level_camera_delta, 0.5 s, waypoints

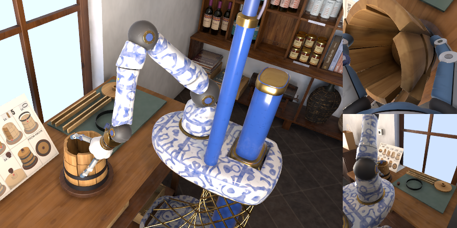R -227 921 881, -52 81 27, 71 58 -39, 142, tips 0 -100 134, 71 34 146, -69 34 147. Base. Camera 1049, 6 61 79, 99 -10 0

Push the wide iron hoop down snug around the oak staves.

R497508502504501506460t500533516i466487505m532488504 B500500500
